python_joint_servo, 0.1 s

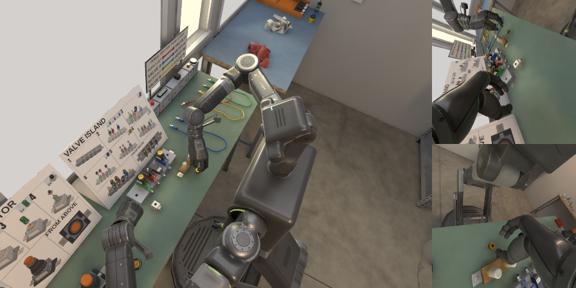R joints 97 47 -116 119 122 -58 -83, 277 -125 70, 0 0 -100, -73 69 0, 32, tips 15 23 125, 24 70 125, 6 70 125, -10 40 66, -22 39 60. L joints 95 80 -108 127 94 -36 -58, 380 236 109, 43 2 -90, 0 100 2, 29, tips 15 -25 125, 24 -69 125, 6 -69 125, -10 -40 66, -21 -39 59. Torso joints 286. Base. Camera 92 487 1065, 14 -59 -79, -89 -43 17
right.servo_j([1.698, 0.815, -2.020, 2.069, 2.125, -1.009, -1.442])
right.gripper.move(0.032)
right.move_thumb(0.015, 0.023, 0.125)
right.move_index(0.024, 0.070, 0.125)
right.move_middle(0.006, 0.070, 0.125)
right.move_ring(-0.010, 0.040, 0.066)
right.move_little(-0.022, 0.039, 0.060)
left.servo_j([1.665, 1.395, -1.888, 2.222, 1.645, -0.630, -1.017])
left.gripper.move(0.029)
left.move_thumb(0.015, -0.025, 0.125)
left.move_index(0.024, -0.069, 0.125)
left.move_middle(0.006, -0.069, 0.125)
left.move_ring(-0.010, -0.040, 0.066)
left.move_little(-0.021, -0.039, 0.059)
torso.move(0.286)
base.move(0.000, 0.000, 0.000)

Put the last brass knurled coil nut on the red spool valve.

right.servo_j([1.691, 0.813, -2.024, 2.067, 2.118, -1.003, -1.444])
right.move_ring(-0.010, 0.041, 0.065)
right.move_little(-0.021, 0.039, 0.060)
left.move_thumb(0.015, -0.025, 0.124)
left.move_middle(0.006, -0.068, 0.125)
left.move_ring(-0.010, -0.040, 0.065)
